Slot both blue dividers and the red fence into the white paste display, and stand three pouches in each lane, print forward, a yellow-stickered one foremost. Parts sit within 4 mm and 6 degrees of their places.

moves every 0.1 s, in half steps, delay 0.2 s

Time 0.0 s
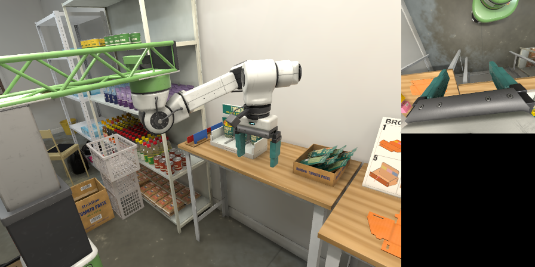C522 R529582390500600500427500568094e536535471

hold
R500496500
R500484500e500486500
R500470500e500470500
R500458500e500458500
R500450500e500454500
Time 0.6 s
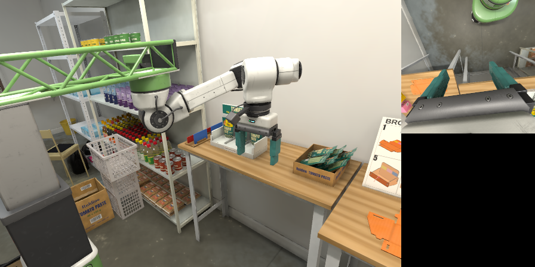C522 R529579390500600500427500568094e536532471

R500446500e500452498
R498450498e500452498
R498456500e500456500
R500458500e500456500
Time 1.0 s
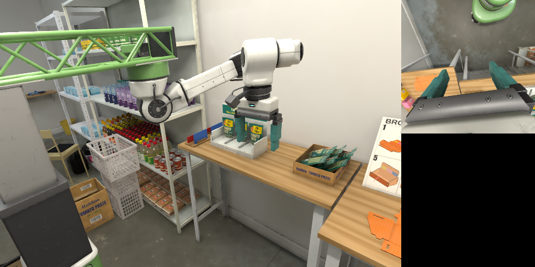C522 R529568390500600500427500568094e536521471

R500456500e500456500
R500454500e500456500
R500456500e500456500
R500458500e500456500
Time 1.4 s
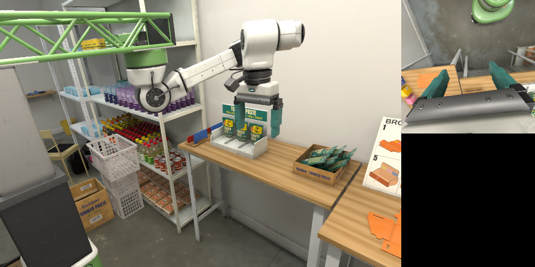C522 R529558390500600500427500568094e536512471

R500464500e500460500
R500476500e502470500
hold
hold
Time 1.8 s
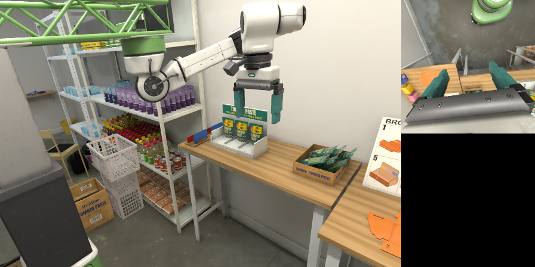C522 R529551390500600500427500568094e536503471

hold
hold
hold
hold
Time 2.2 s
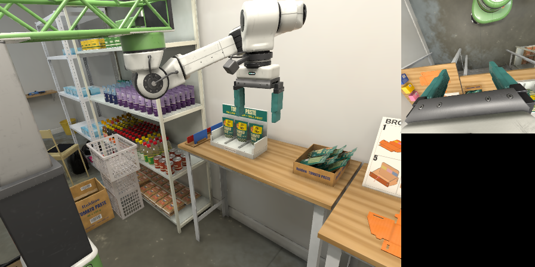C522 R529551390500600500427500568094e536503471

B503498500
B509495500
B515491500
B519488500
B524486500
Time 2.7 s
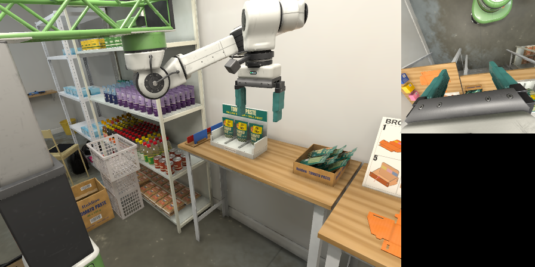C522 R532551391500600500427500568094e541503472

B528483500
B532481500
B534479500
B536478500
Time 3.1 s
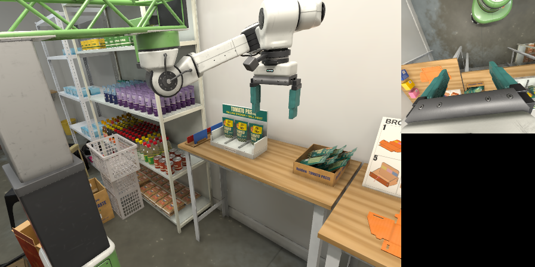C522 R545551394500600500427500568094e554503476

B538477500
B538477500
B537478500
B536478500
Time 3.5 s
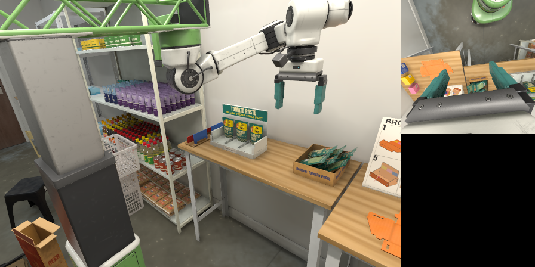C522 R564551399500600500427500568094e573503482

B534479500
B531482500
B527484500
B522486500
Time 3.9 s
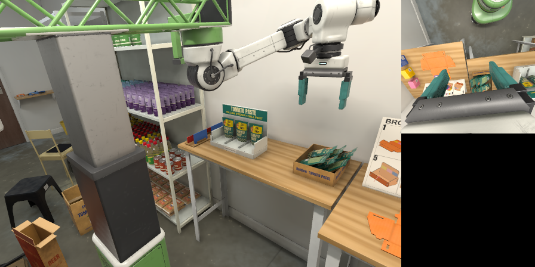C522 R582551404500600500427500568094e590503486

B518489500
B513493499
B507496500
hold
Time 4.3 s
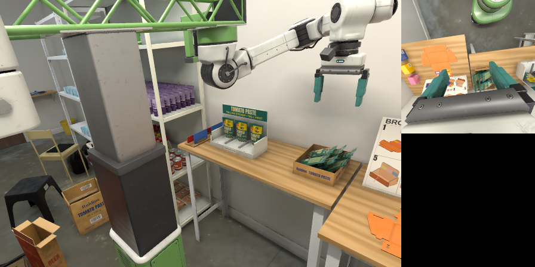C522 R592551407500600500427500568094e600503489

hold
hold
hold
R503502508500500500460
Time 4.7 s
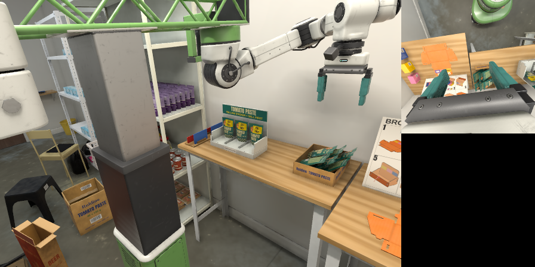C522 R593551408500600500427500568094e600503489

R509508521500500500460
R521514539500500500460
R529522556
R538530575500500500460
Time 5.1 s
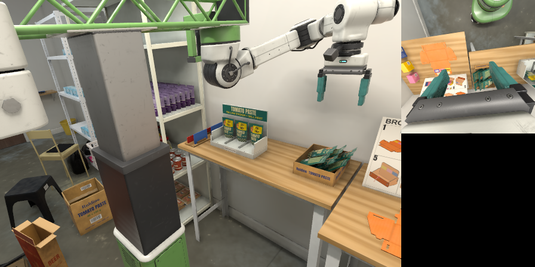C522 R596552412500600500427500568092e599505494

R547534590500502500460
R547538600500502500460e460532588
R541540603502500500460e452530591
R531540606502500500467e445532588
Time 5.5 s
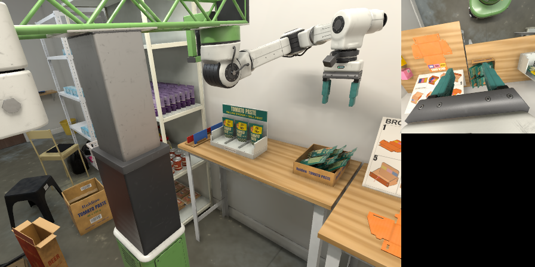C522 R605560431500600500428500569056e593513512

R522542608e440536583
R510542610e431536584
R500542611e422536582
R485542608500502500500e415530575
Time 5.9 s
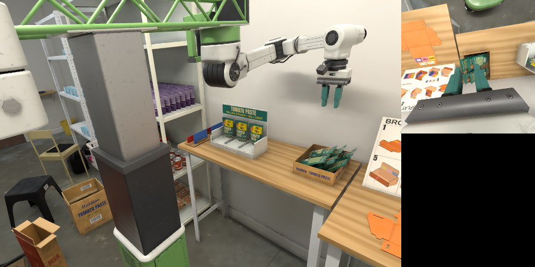C522 R610569454500600500428500569023e579520530

R472544602
R459542596
R446542590
R433542586e387528551
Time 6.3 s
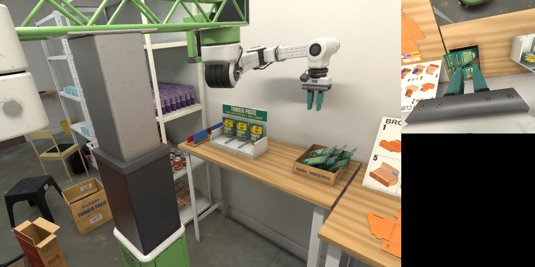C522 R604579477500600500428500570023e559528546

R424542583e376520545
R420542582502502500500
R420540582
R420538582
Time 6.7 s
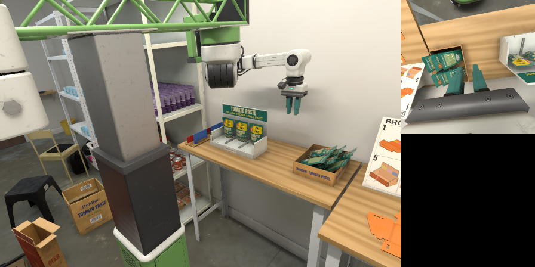C522 R588588495500600500429500570023e532534556

R420538582e352534500
R420538584
R420538584
R420538584500502502500
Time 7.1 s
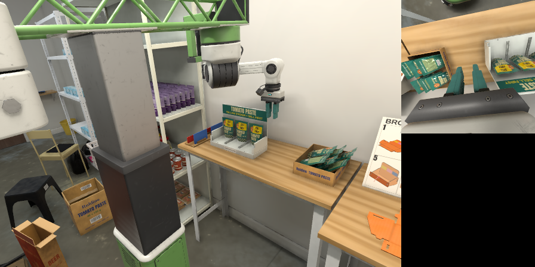C522 R571597513501600500429500571023e500541555

R420538582
R420538584
R420536584
R420536582
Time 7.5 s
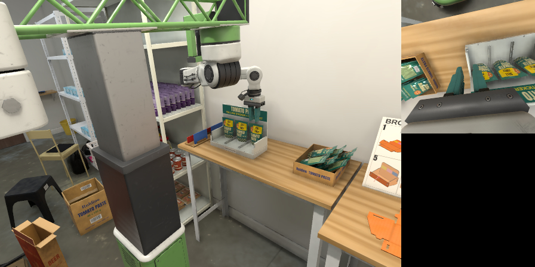C522 R553605531500600500430500571023e472544546

R420534582
R416530581
R414522579
R411514577500502500500
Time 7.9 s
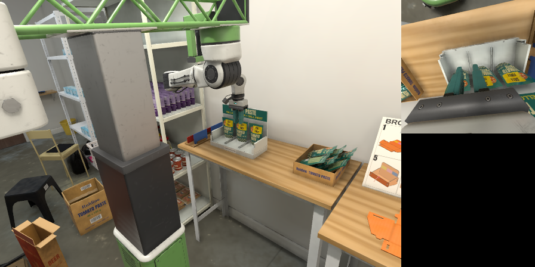C522 R535613549500600500430500571023e455545534

R409508576e455488459
R407508574e459484462
R408510572502500500500
R412518569
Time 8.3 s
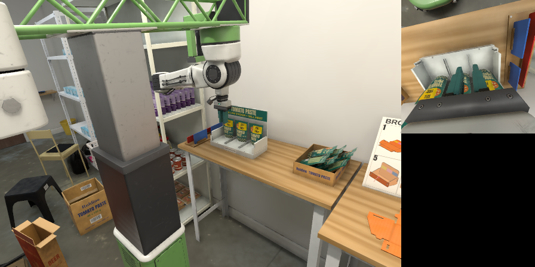C522 R516615566500600500430500572023e445543525

R418526566
R421534563e497512492
R427538561e502516498
R440536552e507514505
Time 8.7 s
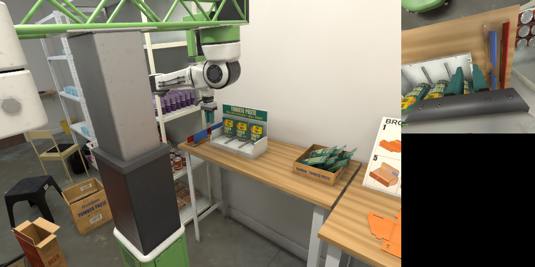C522 R497621580500600500430500572023e442545521

R452530540
R468518527
R483510517
R493504507
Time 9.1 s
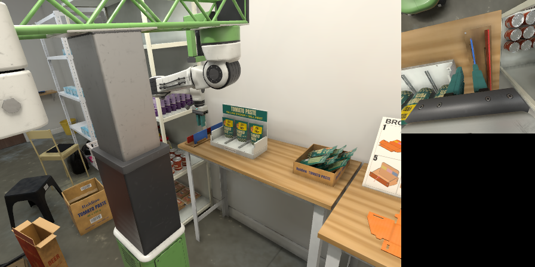C522 R486628589500600500430500572023e443548522

hold
R500500500
hold
hold
R500508502
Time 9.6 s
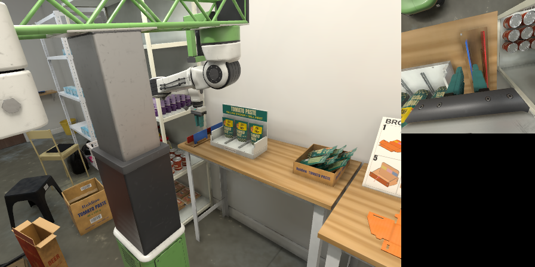C522 R485628590500600500430500572023e444548522

R500520502
R499534504
R499546506
R499548504
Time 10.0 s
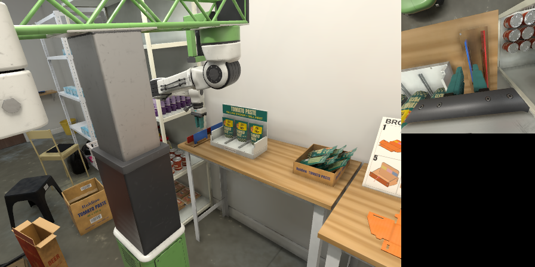C522 R485632591500600500430500572023e445551522

R498540502
R500528500
R500516500
R500506500
